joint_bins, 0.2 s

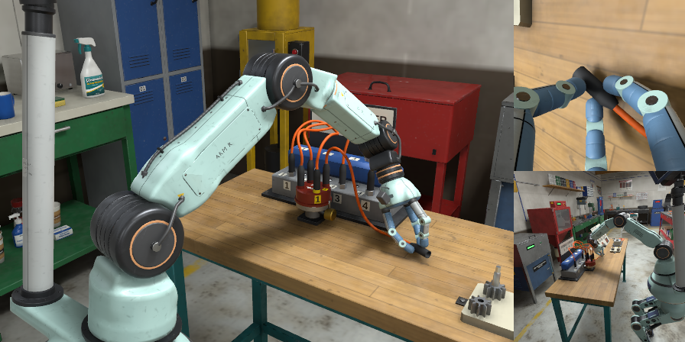R joints 14 40 76 -36 64 -60, 503 -279 832, -22 -53 -82, 35 74 -57, 19, tips 0 -24 146, 16 4 151, -12 1 148. Torso joints 163. Base. Camera -488 -601 1392, 74 57 -36, 61 -80 -2

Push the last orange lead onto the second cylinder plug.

124 111 135 125 129 145 7 128 128 128 128 128 128 128 128 128 128 128 128 128
